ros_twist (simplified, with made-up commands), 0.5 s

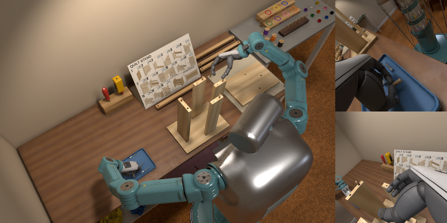R 434 -135 1253, -36 73 -58, 93 25 -27, 38, tips 15 20 124, 21 74 125, 4 73 125. L 405 410 834, 0 0 -100, 17 99 0, 0, tips 18 -38 105, 20 -55 108, 6 -44 64. Base. Camera -164 540 2397, 43 -27 -86, -57 -82 -2

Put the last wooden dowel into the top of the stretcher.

right_twist: {linear: {x: 0.000, y: 0.000, z: 0.000}, angular: {x: 0.00, y: 0.00, z: 0.00}}
right_gripper: {position: 0.038}
right_thumb: {thumb_x: 0.000, thumb_y: 0.000, thumb_z: 0.000}
right_index: {index_x: 0.000, index_y: 0.000, index_z: 0.000}
right_middle: {middle_x: 0.000, middle_y: 0.000, middle_z: 0.000}
left_twist: {linear: {x: 0.000, y: 0.001, z: 0.032}, angular: {x: 0.00, y: 0.00, z: 0.00}}
left_gripper: {position: 0.000}
left_thumb: {thumb_x: 0.000, thumb_y: 0.000, thumb_z: 0.000}
left_index: {index_x: 0.000, index_y: 0.002, index_z: 0.000}
left_middle: {middle_x: 0.000, middle_y: 0.000, middle_z: 0.000}
cmd_vel: {linear: {x: 0.000, y: 0.000}, angular: {z: 0.000}}
